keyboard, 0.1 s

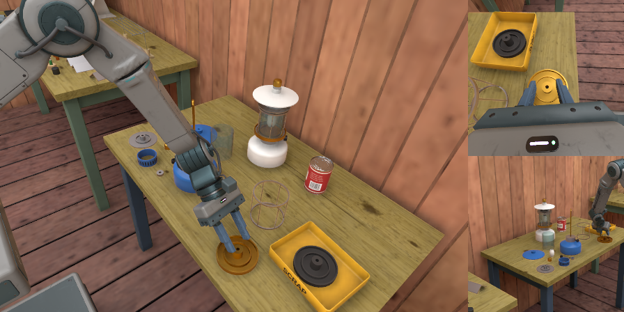R 41 607 433, 48 75 -46, -69 -1 -73, 40. Base. Camera 661, 3 63 78, 100 -5 0

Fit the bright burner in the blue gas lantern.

> d1 s1
